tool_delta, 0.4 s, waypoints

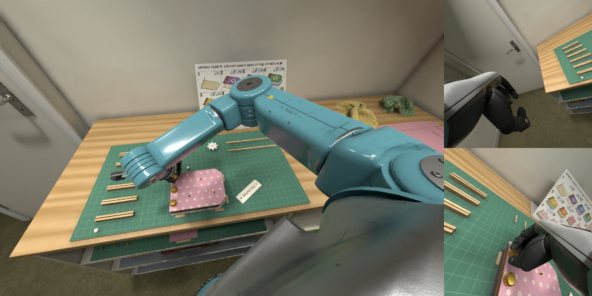R -163 462 298, -2 100 -1, 14 1 99, 11, tips 14 33 124, 24 59 125, 6 59 125. L -504 163 -102, 0 100 0, 60 0 -80, 13, tips 17 -27 107, 17 -67 108, 6 -44 74. Base. Head -37 47. Camera 518, 0 73 68, 100 0 0

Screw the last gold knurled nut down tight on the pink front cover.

R500500500499499532489t503515495i498493497m499493497 L499500499500500500499t500500500i501500500m500500500 B500500500
